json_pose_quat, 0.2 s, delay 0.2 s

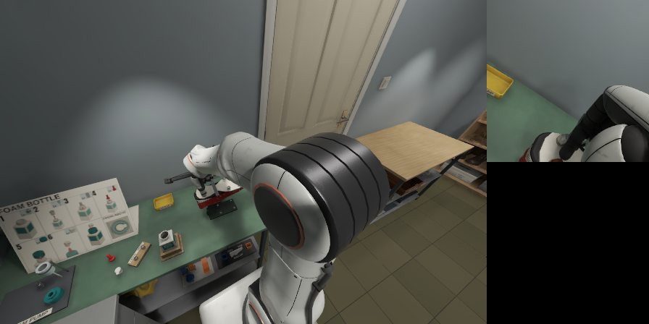R 557 40 228, -6 -2 -100, 99 -13 -5, 2, tips 21 49 175, 23 82 177, 9 64 89, -14 61 79, -31 59 72. Base. Camera 16 117 835, 67 -36 -65, -47 -88 0
{"arm": {"position": [0.557, 0.040, 0.228], "rotation": [0.010, -0.753, -0.658, 0.029], "gripper": 0.002, "thumb": [0.021, 0.049, 0.175], "index": [0.023, 0.082, 0.177], "middle": [0.009, 0.064, 0.089], "ring": [-0.014, 0.061, 0.079], "little": [-0.031, 0.059, 0.072]}, "base": [0.000, 0.000, 0.000]}

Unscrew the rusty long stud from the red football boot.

{"arm": {"position": [0.558, 0.040, 0.236], "rotation": [0.024, -0.752, -0.657, 0.049], "gripper": 0.019, "thumb": [0.021, 0.038, 0.176], "index": [0.022, 0.095, 0.178], "middle": [0.009, 0.061, 0.098], "ring": [-0.014, 0.059, 0.088], "little": [-0.031, 0.056, 0.080]}}
